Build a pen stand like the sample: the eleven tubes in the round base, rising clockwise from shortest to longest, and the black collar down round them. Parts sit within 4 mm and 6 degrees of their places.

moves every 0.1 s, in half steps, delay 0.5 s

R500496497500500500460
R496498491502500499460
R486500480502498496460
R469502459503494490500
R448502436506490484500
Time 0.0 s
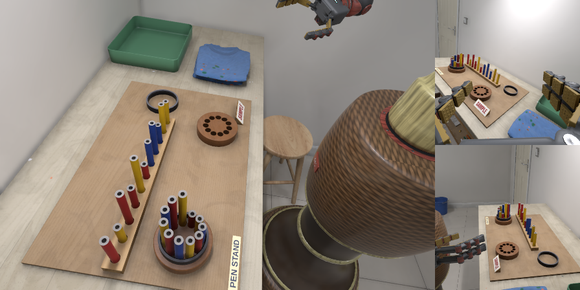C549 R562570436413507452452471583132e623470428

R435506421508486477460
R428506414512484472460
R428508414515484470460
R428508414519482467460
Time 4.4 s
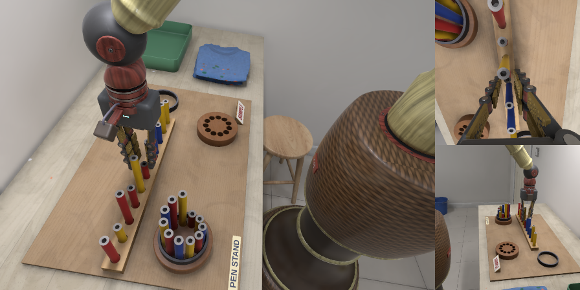C549 R470614338501600500402501520026e545470343

hold
hold
hold
hold
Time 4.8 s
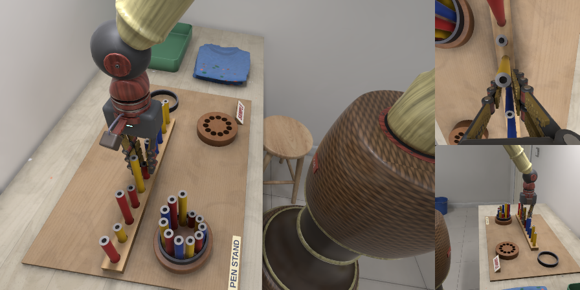C549 R471618338500600500402500520015e543473343

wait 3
R504494502
hold
R504494502
hold
hold
R501482502
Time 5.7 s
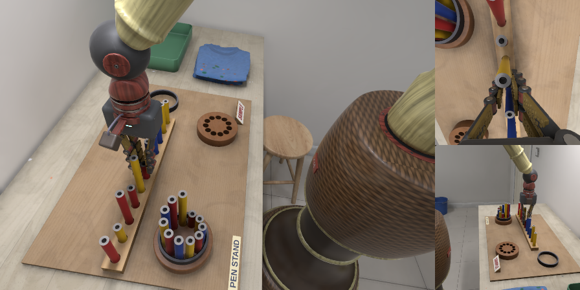C549 R470618338500600500402500520014e543473343

R501466502500498500500
R502436503500492500500
R507416503500482500500
R508402504500468500500
R516406509500456500500
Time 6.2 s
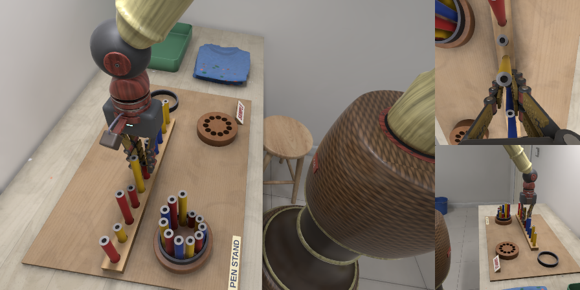C549 R471618338500600500402500520014e543473343

R525424514499452498500
R535446519499452498500
R548476527500452497500
R552498532500450500500
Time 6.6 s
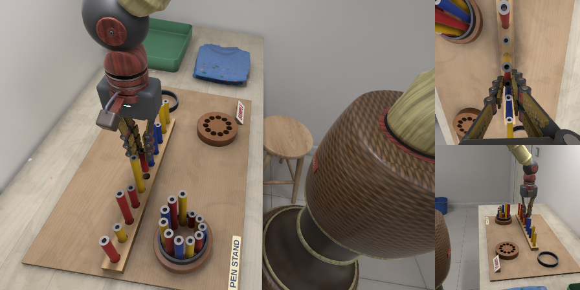C549 R471604338499600500401499511014e548467343

R554514535500450500500
R552520537500450500500
R551524538502448499500
R548524540500448500500
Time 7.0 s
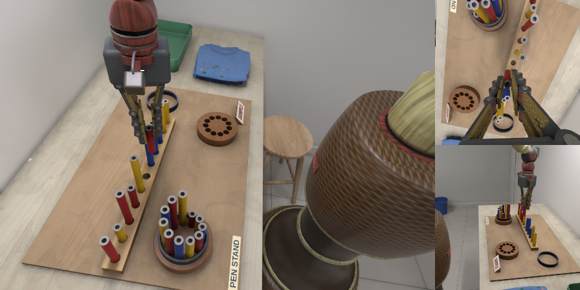C549 R477591341500600500403500477014e558458345

R546524541500448500500
R548524544500450500500
R549522549500450500500
R549522553500448500500
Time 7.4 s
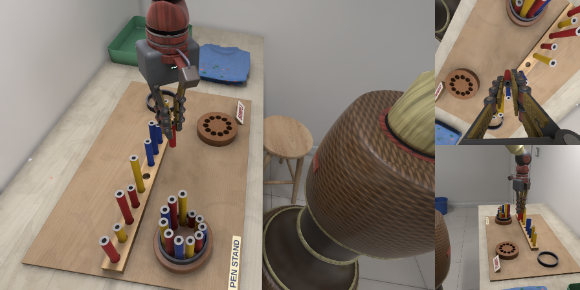C549 R486594347500600500414500448014e563454348

R548522562500448500500
R545522571502452499500
R536520575503462500500
R522516570503474500500
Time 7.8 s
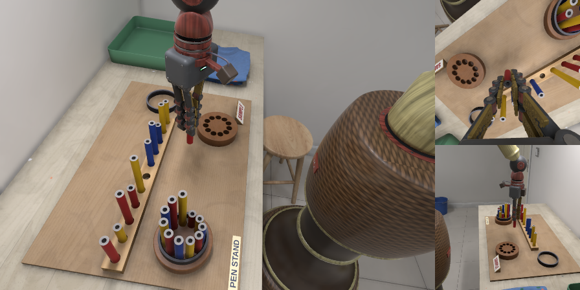C549 R496600356500600500442500418014e566453352

R508512553501486502500
R499508533
R498502514
Re481502504
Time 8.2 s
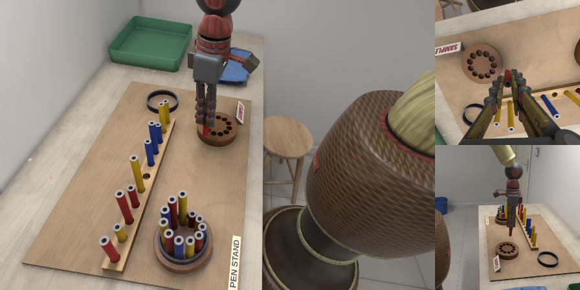C549 R506605369500600499474500403014e568453358

R503498500
hold
hold
R503500500
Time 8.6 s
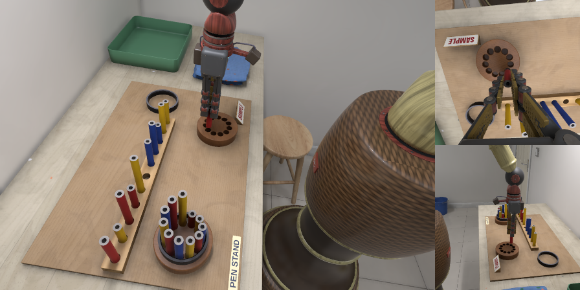C549 R507608378500600500483500401014e567454364

R503504498
R505508497
R506508498
R504508499
R503508500
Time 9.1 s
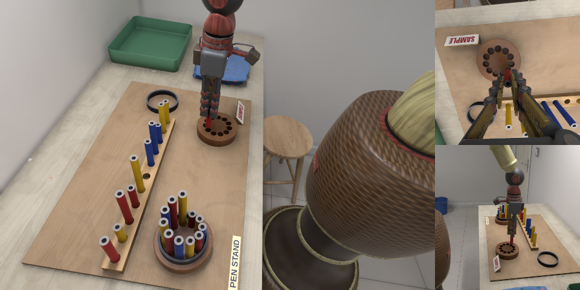C549 R507608379500600500483500401014e566454364

R501508502
R501508502500500500500
R503508500
R506510501
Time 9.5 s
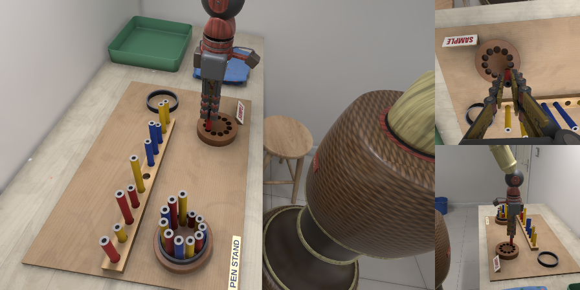C549 R507610378500600500483500401014e565455364

R504510502
R504508502
R503508500
R503504500
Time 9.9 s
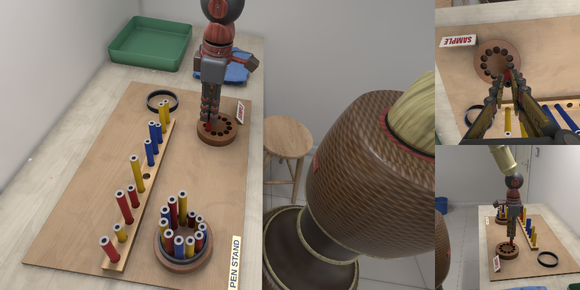C549 R507612378500600500483500402014e563456364

hold
hold
R501498502500500500510
R501498502500500500508
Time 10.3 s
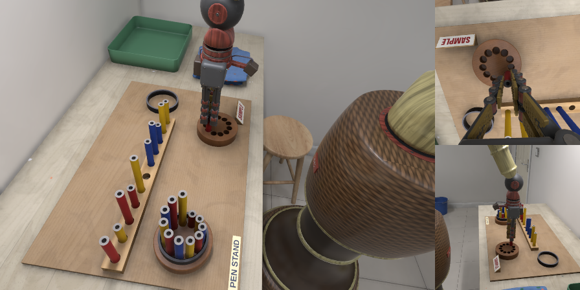C549 R507615378500600500483500402014e562458365

hold
hold
hold
hold
hold
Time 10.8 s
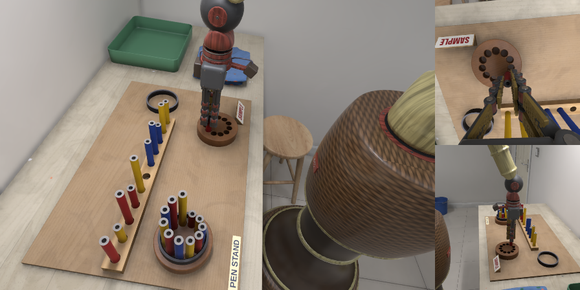C549 R507616378500600500483500402014e561458365

hold
R503492500500500500504
R503480500
R502460499500498500500
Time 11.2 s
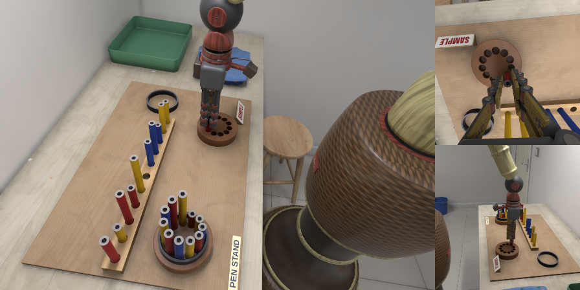C549 R507616378500600500483500401021e561458365

R498438494500494500500
R492424481500488500500
R482424457499476498500
R470432433499466498500
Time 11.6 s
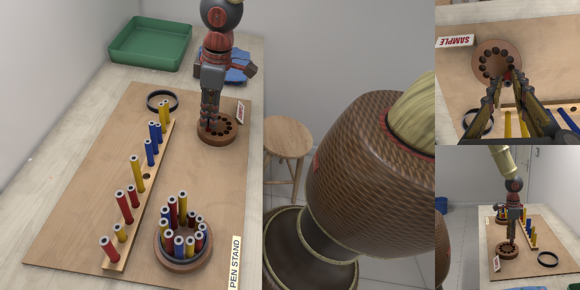C549 R507616378500600500483500402022e561458365

R462448414499458498500
R459460407500452500500
R461472405498450501500
R465476408498448501500
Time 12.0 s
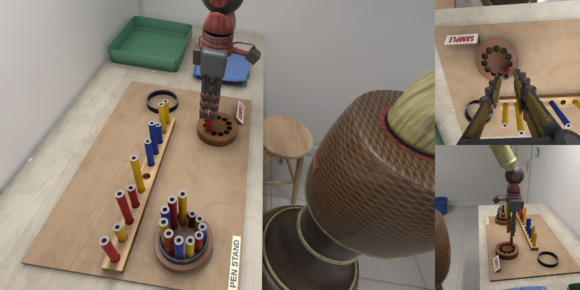C549 R507607377500600501485501401026e568452362

R467480411497448500500
R467482411497446500500
R468486413497446500500
R466486414498448501500
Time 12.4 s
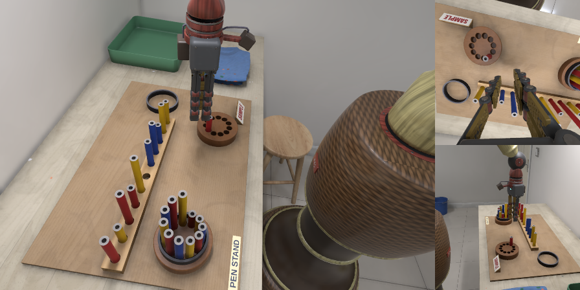C549 R499594360500600501515501401026e571449354

R468486413498448501500
R464486410498448501500
R463488409498448501500
R457494408498450501500
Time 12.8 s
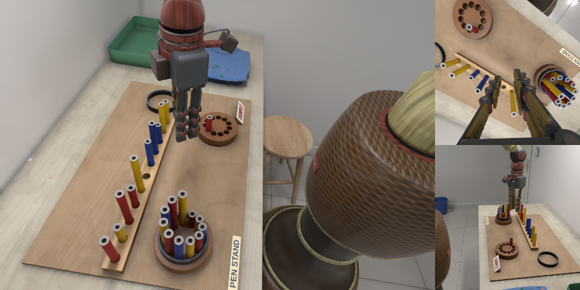C549 R492591343501600501546501411026e568451346

R452506411498452501500
R452522421497456500500
R454544442497462500500
R463562465497470502500
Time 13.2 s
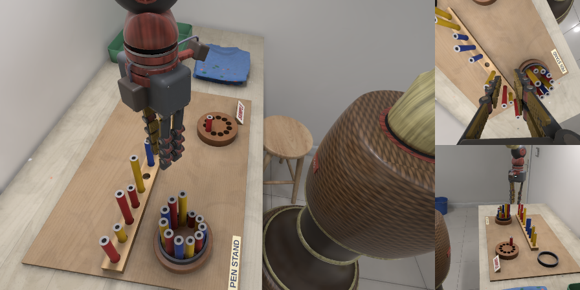C549 R484588325501600501576500435026e564454337

R472572488497480502500
R482566503498490501500
R490548510500496503500
R496528508
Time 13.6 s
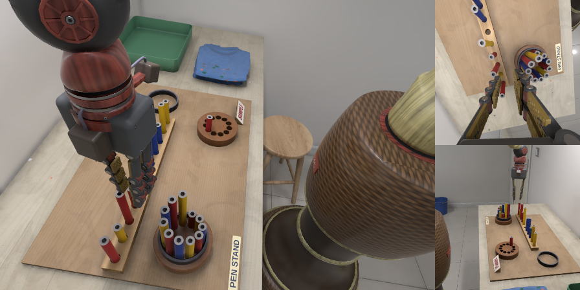C549 R473590304501600501595500469026e556462328

R501508504
hold
hold
hold
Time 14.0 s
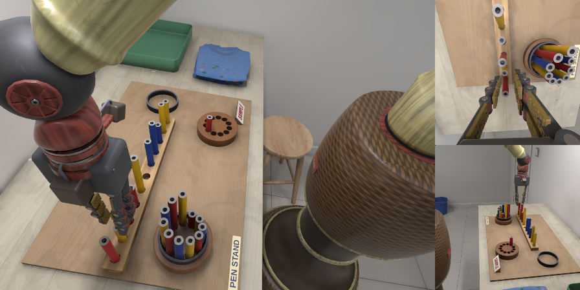C549 R466604299501600500599499485026e547472324

R500514500
R500530500
R500538500
R501530502500500500484
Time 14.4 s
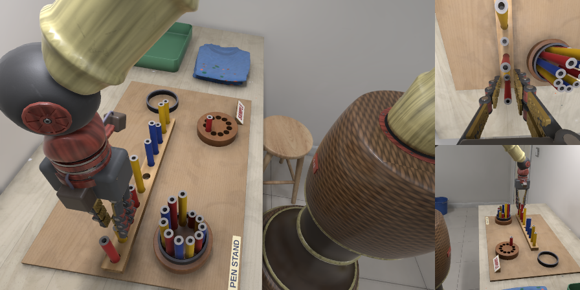C549 R465608300500600500599500485026e545474324

R504518502
R504508502
hold
hold
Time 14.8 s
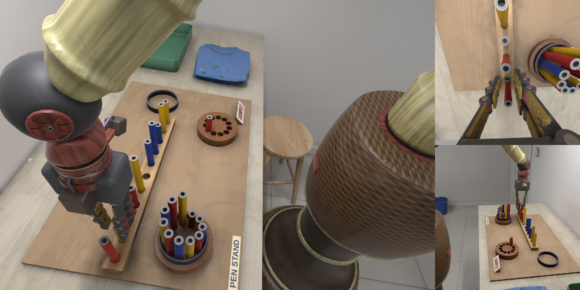C549 R465611300500600500599500485026e544476324

hold
hold
hold
hold
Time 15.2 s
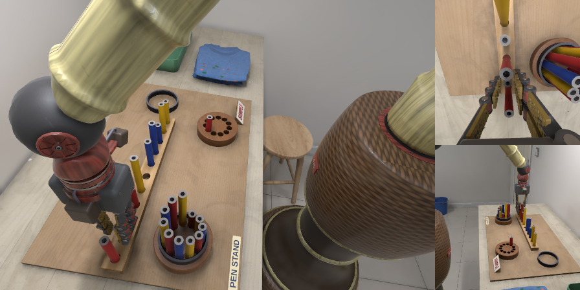C549 R465616300500600500599500485026e542479323

R503482500
R503462500
R506428498498498501500
R513406498500494500500
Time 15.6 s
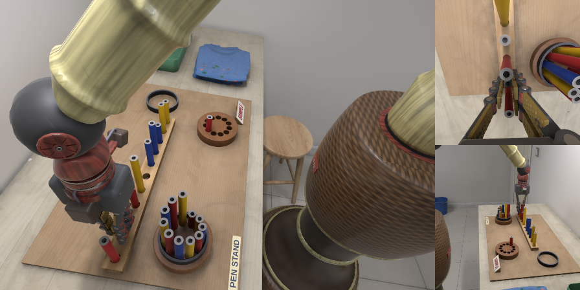C549 R465616300500600500599500485014e542479323

R526402502500488500500
R540416511499486498500
R551440538499484498500
R553458568500482500500
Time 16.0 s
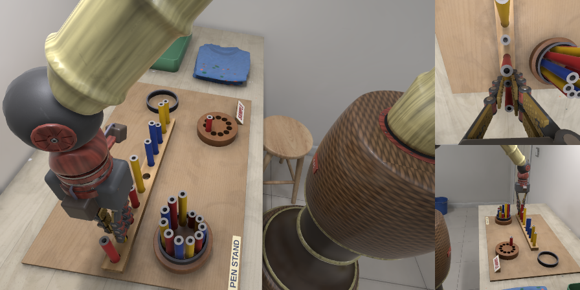C549 R465612300500600500599500485014e543477323

R552478595502478499500
R544490608502476499500
R539502612500474497500
R535510612502474499500
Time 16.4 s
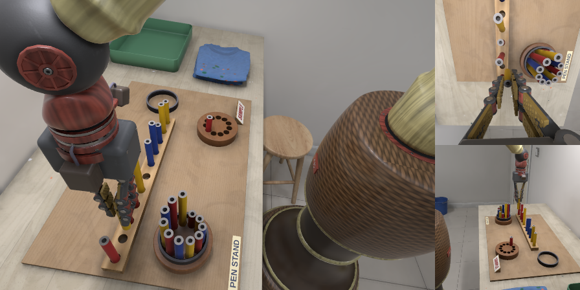C549 R471594301499600499600501493014e552466326

R532514612500472500500
R532520612501472502500
R529522611503474500500
R529524611503476500500
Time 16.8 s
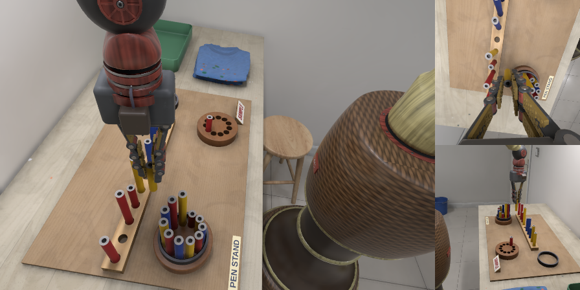C549 R481591320500600500600500509014e561457335

R531528610502476499500
R532530609500478500500
R536532607501480502500
R541534603503484500500
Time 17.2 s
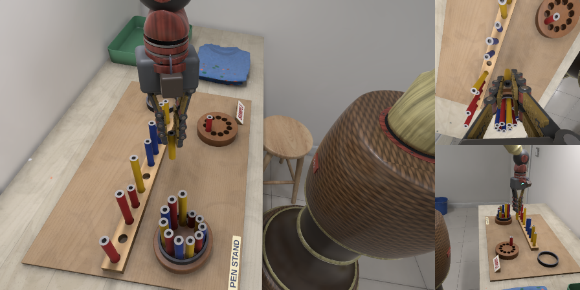C549 R487595343500600499596501529014e564454346

R548530589503488500500
R549524570
R543516543
R531506520
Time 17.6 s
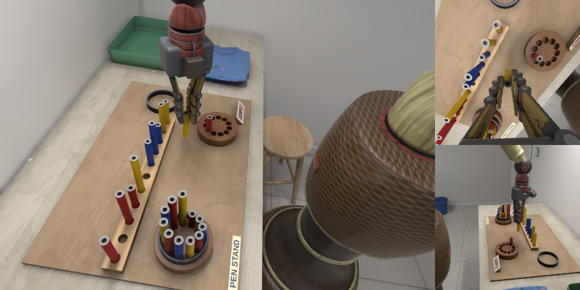C549 R493601365500600499590500544014e564455356

R518500505
hold
R501498502
hold
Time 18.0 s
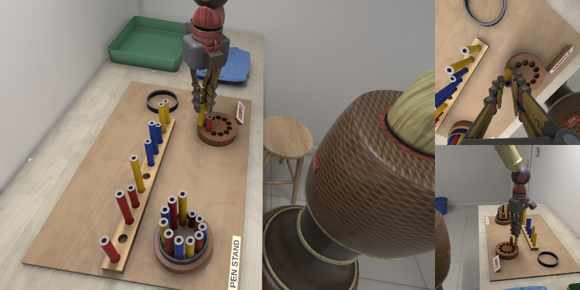C549 R503607382500600499586501550014e565456365

hold
R503496500500498500500
hold
R503500498
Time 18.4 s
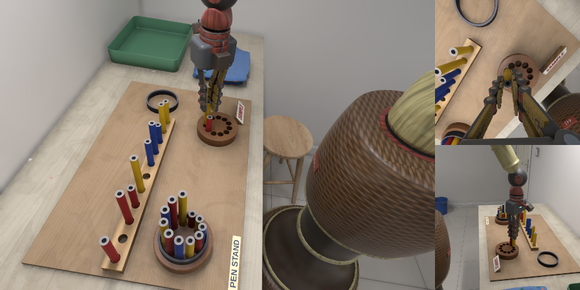C549 R506608383500600500587500550014e566456366

R502504496
R502508499
R501508502
R503508500
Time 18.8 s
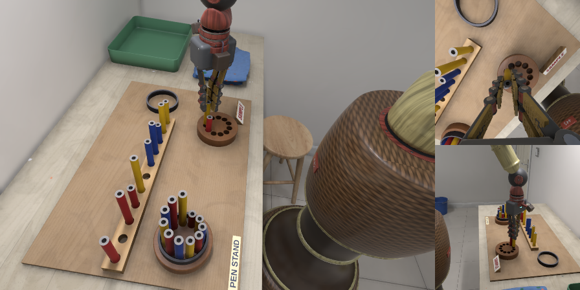C549 R506608383500600500586500551014e566456366

R503508500
R503508500
R501508502
R501508502
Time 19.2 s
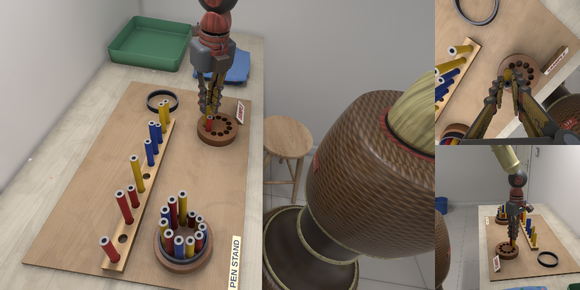C549 R505610383500600500586500551014e565456366

R503508500
R504508502
R504506502
hold
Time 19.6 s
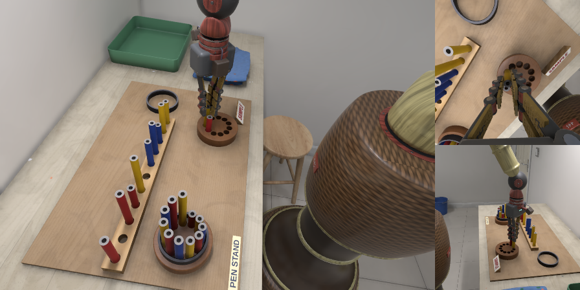C549 R506612382500600500586500551014e564458366

R503498500
hold
hold
R503496500500500500510
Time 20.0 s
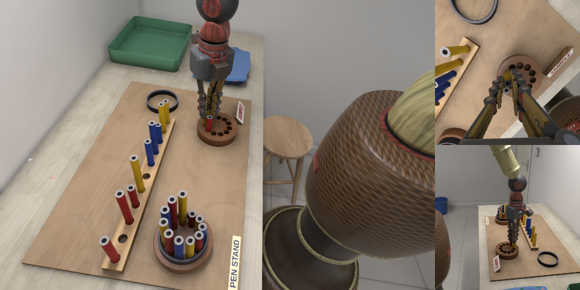C549 R505614383500600500586500551014e563459367

R503496500500500500508
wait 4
R501490502500500500504
R501476502
R500458500498502501500
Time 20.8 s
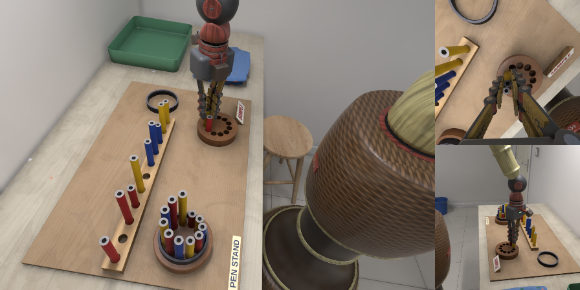C549 R506615383500600500586500551014e562459367

R497444495498506501500
R484444484500512500500
R469460466500520500500
R452480453500528500500
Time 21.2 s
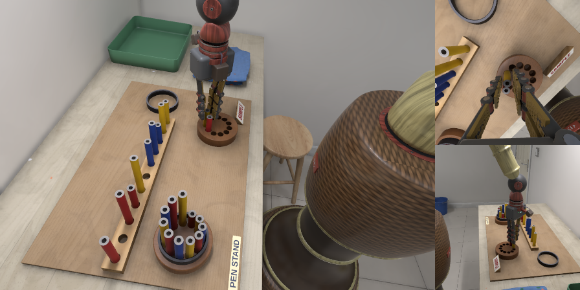C549 R506614382500600500586500551022e563459367

R444494449500536500500
R436502454500538500500
R433508464500538500500
R428510474498536501500
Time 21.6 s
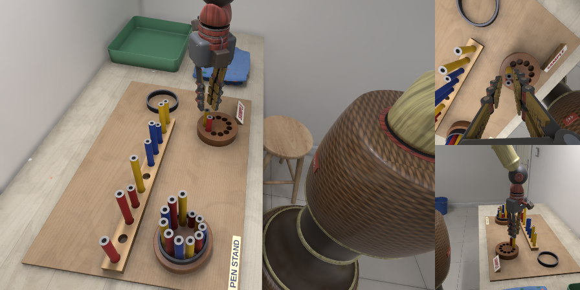C549 R504605381500600500588500547022e568454365

R427510480498532501500
R438506485498522501500
R458504488
R478500493
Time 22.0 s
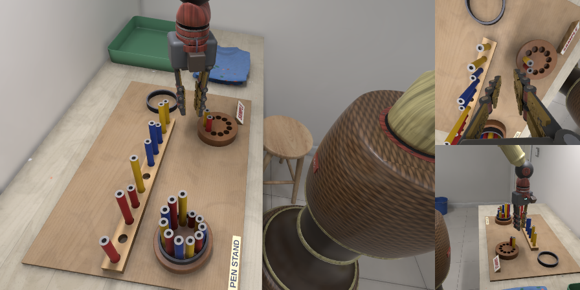C549 R493603371500600501597500525026e562457360

hold
R501496502
hold
hold
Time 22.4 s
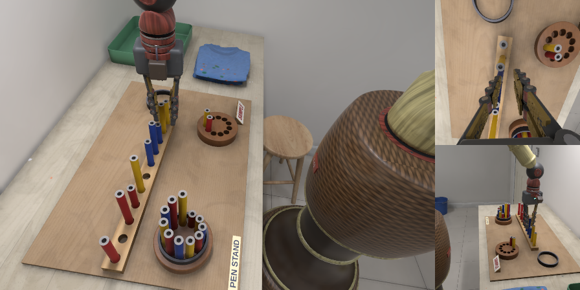C549 R479605367501600500600499505026e553464358

R501498502500502500500
R503500500
R503512500
R504528502
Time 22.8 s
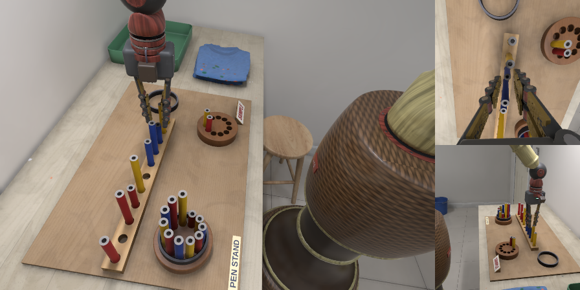C549 R475606366500600500600500503026e551466357

R504536502
R501532502501500502484
R503520500
R503508500
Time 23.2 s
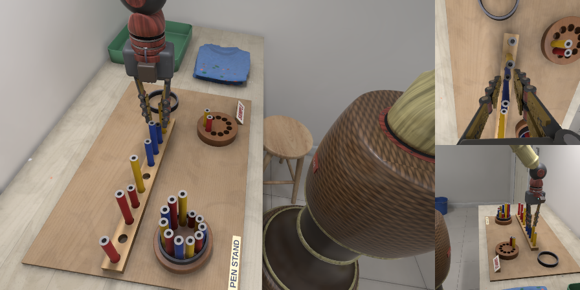C549 R474606366500600500600500502026e551466357

hold
hold
hold
hold
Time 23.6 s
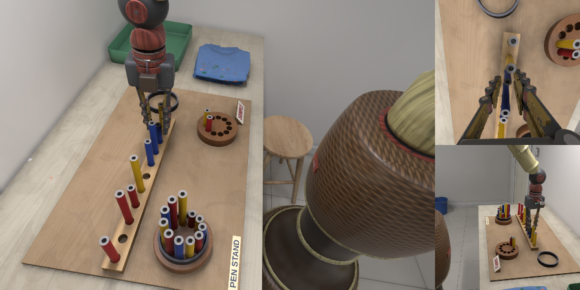C549 R474613366500600500600500502026e548469358

hold
hold
hold
hold
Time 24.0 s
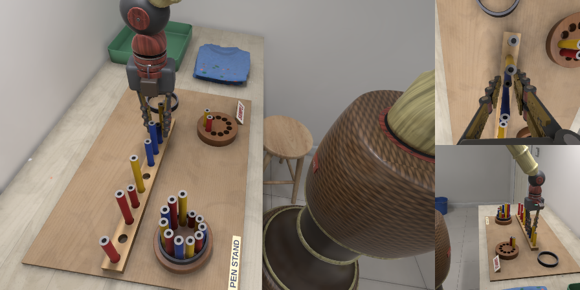C549 R474614366500600500600500502026e547470358

R504482502
R504464502
R510446500
R523442501499500498500
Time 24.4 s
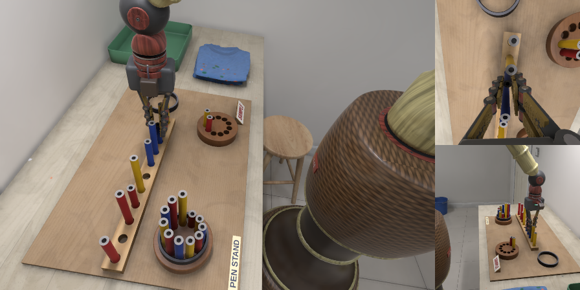C549 R474614366500600500600500502014e547470358

R548448510499502498500
R572464523
R584484546500504500500
R577498568500506500500
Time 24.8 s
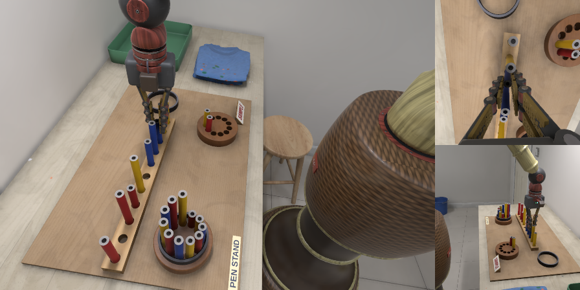C549 R474610366499600501600500502014e549468358

R564512587
R554520591500504497500
R552520571502504499500
R553514544
